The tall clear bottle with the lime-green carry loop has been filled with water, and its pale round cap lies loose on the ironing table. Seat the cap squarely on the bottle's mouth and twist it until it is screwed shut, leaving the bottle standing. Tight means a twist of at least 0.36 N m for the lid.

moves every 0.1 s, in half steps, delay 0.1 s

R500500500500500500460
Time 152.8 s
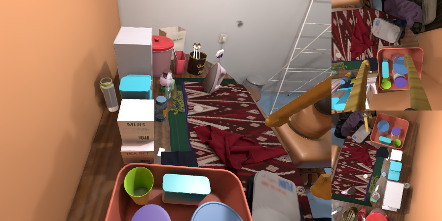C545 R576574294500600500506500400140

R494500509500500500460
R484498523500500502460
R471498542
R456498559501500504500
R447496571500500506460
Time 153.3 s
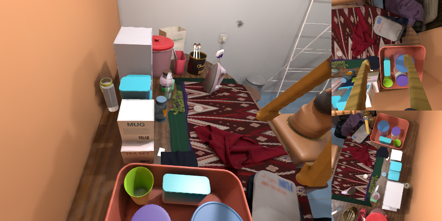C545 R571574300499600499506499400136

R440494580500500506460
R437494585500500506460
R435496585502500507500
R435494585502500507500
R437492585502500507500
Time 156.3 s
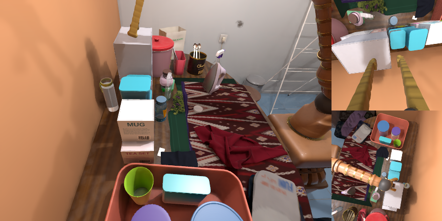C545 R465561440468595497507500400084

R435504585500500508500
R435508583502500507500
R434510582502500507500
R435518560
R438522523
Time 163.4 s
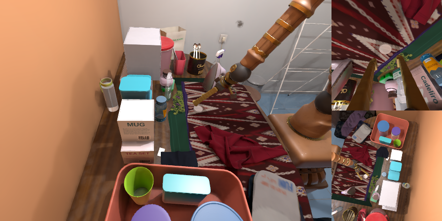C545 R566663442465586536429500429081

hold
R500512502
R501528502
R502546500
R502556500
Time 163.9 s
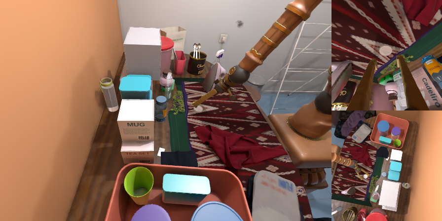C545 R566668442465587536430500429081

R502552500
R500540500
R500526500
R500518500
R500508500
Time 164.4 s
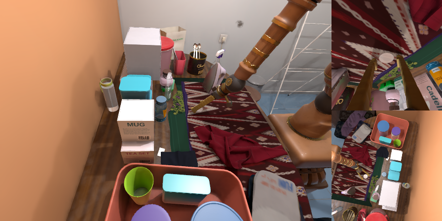C545 R566679442465587536429500429081

hold
hold
R502500500500500500460
R500500500500500500460
R500500500500500500460
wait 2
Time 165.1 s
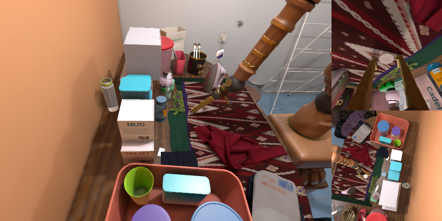C545 R566680442465587536430500429081

R500498500500500500460
R500498500500500500460
R500500500500500500460
R500500500500500500490
R500500500500500500490
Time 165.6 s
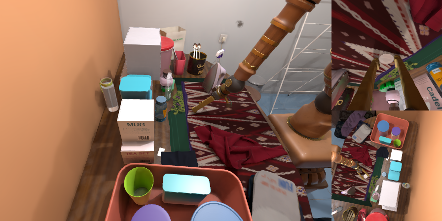C545 R566680442465587536430500429062

R500500500500500500490
hold
hold
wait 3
R500478500
R500456500
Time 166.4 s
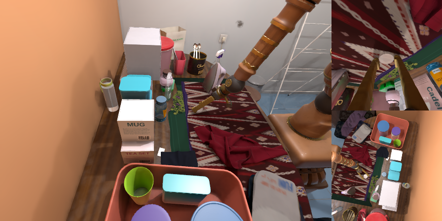C545 R566680442465587536430500429062

R498434501
R498418501500498500500
R494402499
R492396500500496500500
R490394499
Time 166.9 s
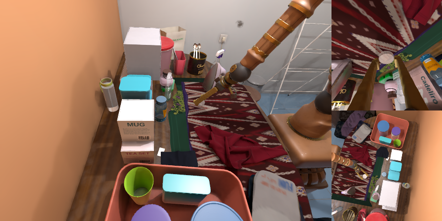C545 R566664442464586535430500428062

R486394498500496500500
R482396497500496500500
R480396499500496500500
R477396500500496500500
R473396499500496500500
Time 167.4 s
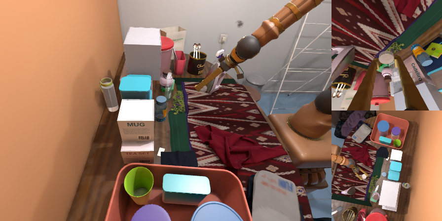C545 R561631441463587533433500426062

R469398498
R465400499502496500500
R461400500502496500500
R457402499500496500500
R451404498500496500500
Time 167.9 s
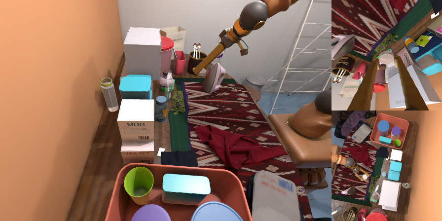C545 R554606441462587532436500423062

R447408499502496500500
R442412500501496502500
R436414498501496502500
R431418497
R426424498500496502500
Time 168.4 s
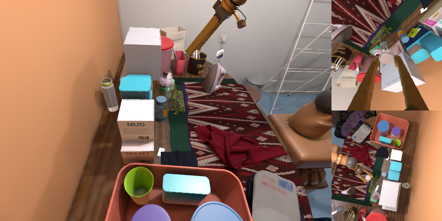C545 R537578440461587530439500421062

R420430498500496502500
R416434499501496502500
R410444498501496502500
R406450497501496502500
R402458497501496502500
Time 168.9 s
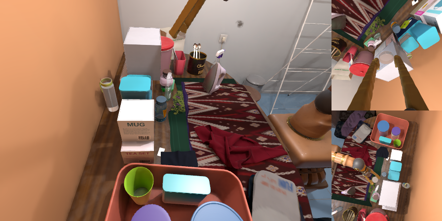C545 R518560440461587529441500419062

R400466497501496504500
R398474496501494504500
R395482498
R391494497501496502500
R391502497501496502500
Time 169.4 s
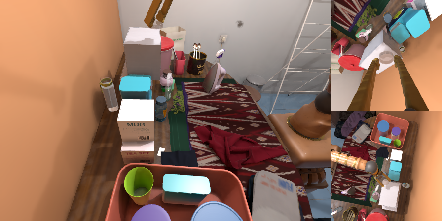C545 R487550438459587527444500417062

R393512497501496504500
R393520497501496504500
R396530496501496504500
R400540497501496502500
R403548498501496502500
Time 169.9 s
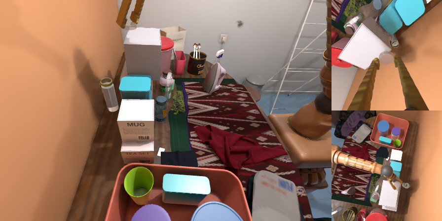C545 R458553437459587526447500415062

R407558499501496504500
R414564499501494504500
R420572498
R430582499500496502500
R438588499500496502500
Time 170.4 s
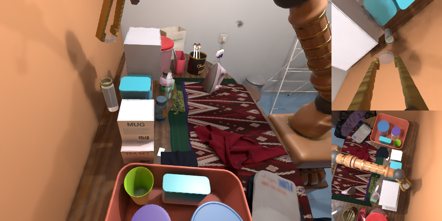C545 R436567436457587525451501413062

R449592499501496502500
R461596498501496502500
R474592497500496502500
R484580498500496502500
R492562500
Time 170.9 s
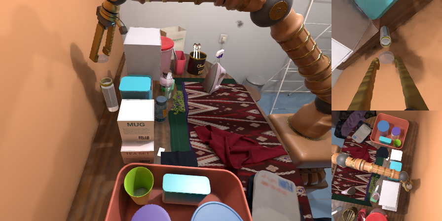C545 R421595435456587523454501411062

R498542500
R500520500
hold
hold
hold
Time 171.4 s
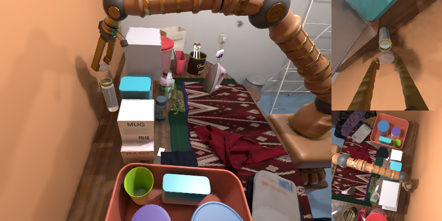C545 R420605435455586523455500411062

R501512502
R501528502
R500542502
R500550502
R500546500
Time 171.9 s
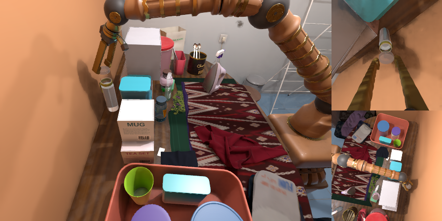C545 R420611436455586523455500411062

R500534498
R502524499
R500516500
R500514500
R500516500
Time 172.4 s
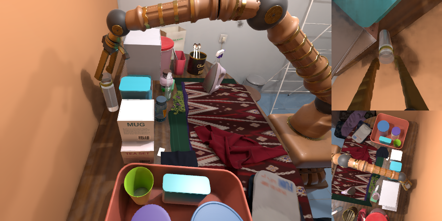C545 R420620436455586523455500411062

R500516502
R500518502
R500518502498512500500
R501518502498526500500
R501518502500542500500
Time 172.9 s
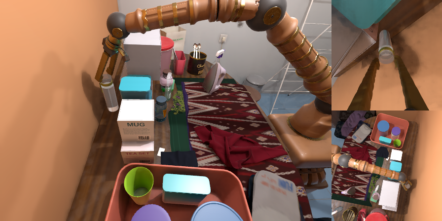C545 R420622436455586523454500411062

R501518504500554500500
R501518504500558500500
R501518504500556500500
R500518506500548500500
R501518504500538500500
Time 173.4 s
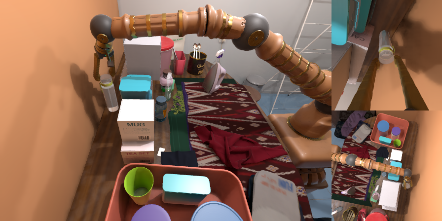C545 R420622436470587540421500439062

R501510502502524500500
R501502502
R500500502
R500500500500500500500
R500500500
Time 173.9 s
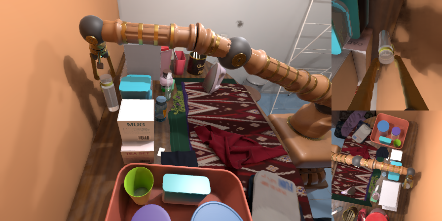C545 R421622437480587546409500459062

hold
hold
R500500500500500500514
hold
hold
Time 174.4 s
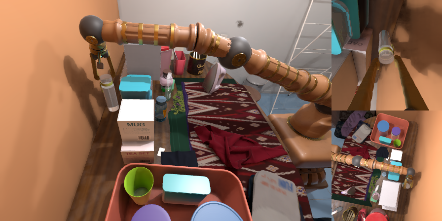C545 R421622437480587546409500459062

hold
hold
hold
hold
hold
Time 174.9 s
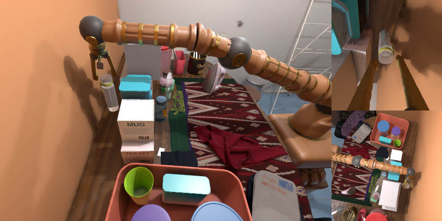C545 R421622437480587546409500459076

R501480502500500500460
R503466505500498500460
R501474502500488500460
R498492500500474500500
R497498497500460502500
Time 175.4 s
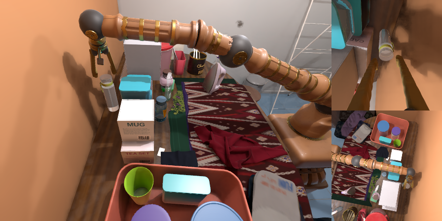C545 R421618437478587545411501455076

R499496496498450501460
R499496496496442501461
R499498498496438501500
R499498498498446501500
R499502496498460501500
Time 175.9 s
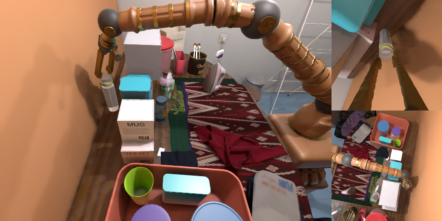C545 R420618437460586531441501420041

R500504498498476501500
hold
R500498500498498500500
R500498500
hold
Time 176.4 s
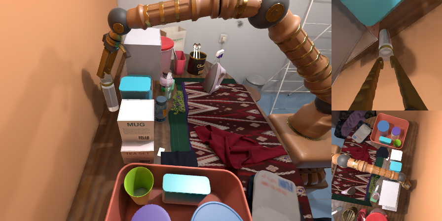C545 R420618436454586522458500409028

R500504500
R500512500
R500520500
R498524500
R498528501500510500500
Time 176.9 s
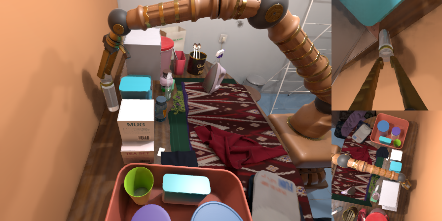C545 R420620436454586521458500409028

R500530502500522498500
R499530504499538498500
R501530504498554500500
R501530504500560500500
R501530504502558500500
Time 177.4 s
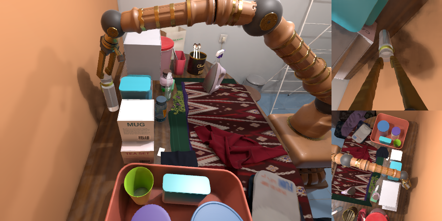C545 R420620437462587532435500424028

R501530504500550500500
R501530504500542500500
R501520502500530500500
R500504502
R498490501500498500500
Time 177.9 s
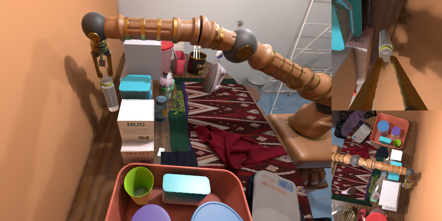C545 R421620437478587545410500457028

R498486500500484500500
R498488500500470500500
R497494497500456500500
R497496495500448502500
R499496496498442501500
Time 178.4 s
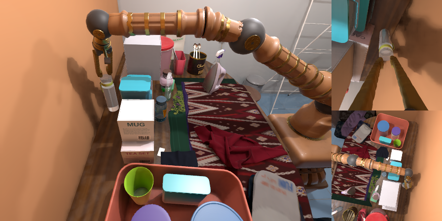C545 R420618437470586541420501440028

R499498498498442500500
R499500498498452501500
R500504498498466501500
R500508502498482500500
R500514500
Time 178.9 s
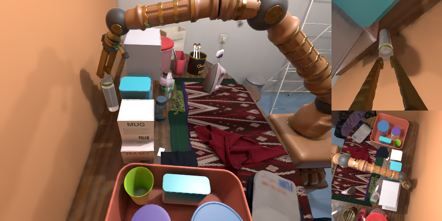C545 R420618436455586524455501411028

R500522500498498500500
R498528501498502500500
R500530502498514500500
R501530502500528500500
R501530504500546498500
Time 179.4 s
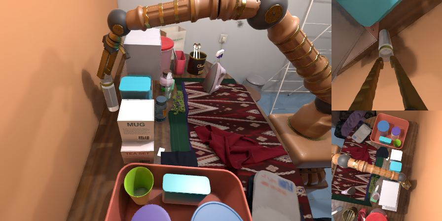C545 R420620436455586523454500411028

R501530504500558498500
R503530505500560498500
R503530505500558500500
R501530504500550500500
R501528504500538498500
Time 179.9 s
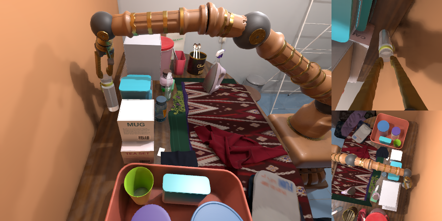C545 R421620437471587541418500443028

R501512502500522500500
R500496500
R498488500502492500500
R498484500502476500500
R499488498500462500500
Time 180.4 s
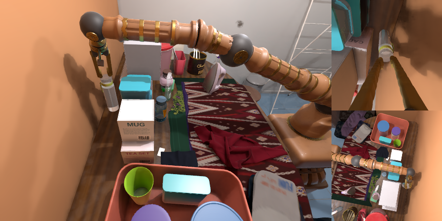C545 R421619437478587545411500455028

R499496496498452500500
R499496496498444501500
R499496498498440501500
R499498498498446501500
R499502498498458501500
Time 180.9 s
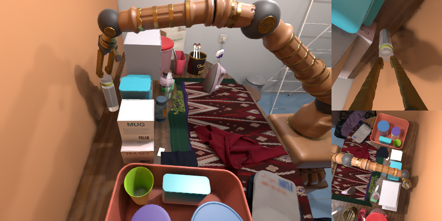C545 R420618436460586531440501420028

R500506500498474500500
R500512500
R500518498
R498524501
R498528501498508500500
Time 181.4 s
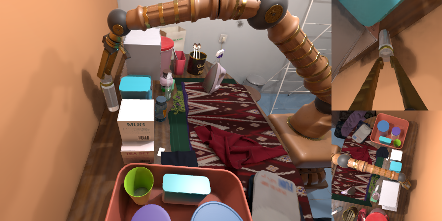C545 R420620436455586522457500409028

R500528502500520500500
R501530504500538500500
R500530506500552498500
R501530504500560498500
R503530505500560500500
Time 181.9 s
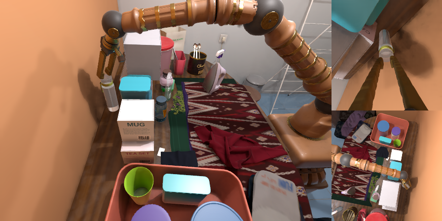C545 R420620436461586532436500423028

R500530506500554500500
R500528506500544500500
R501528504500530500500
hold
R499528504502506499500
